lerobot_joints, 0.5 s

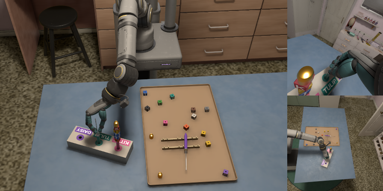R joints 15 41 10 73 127 -53 -64, 625 -184 953, 35 0 -94, 0 -100 0, 2, tips 13 32 105, 20 47 105, 5 47 106. Torso joints 515. Base. Camera 1356 -87 1852, -70 6 -71, 8 100 0
{"j1.pos": 15.3, "j2.pos": 41.2, "j3.pos": 9.6, "j4.pos": 72.8, "j5.pos": 127.0, "j6.pos": -53.1, "j7.pos": -64.3, "grip.pos": 3, "thumb_x.pos": 13.1, "thumb_y.pos": 32.0, "thumb_z.pos": 104.6, "index_x.pos": 19.9, "index_y.pos": 47.0, "index_z.pos": 105.3, "middle_x.pos": 5.4, "middle_y.pos": 47.1, "middle_z.pos": 105.6, "t1.pos": 515.2, "forward.pos": 0.0, "left.pos": 0.0, "turn_left.pos": 0.0}

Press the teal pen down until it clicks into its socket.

{"j1.pos": 14.9, "j2.pos": 43.0, "j3.pos": 8.8, "j4.pos": 74.2, "j5.pos": 125.4, "j6.pos": -50.8, "j7.pos": -61.3, "grip.pos": 3, "thumb_x.pos": 13.2, "thumb_y.pos": 32.0, "thumb_z.pos": 104.6, "index_x.pos": 19.5, "index_y.pos": 47.0, "index_z.pos": 105.4, "middle_x.pos": 5.4, "middle_y.pos": 47.1, "middle_z.pos": 105.7, "t1.pos": 515.2, "forward.pos": 0.0, "left.pos": 0.0, "turn_left.pos": 0.0}
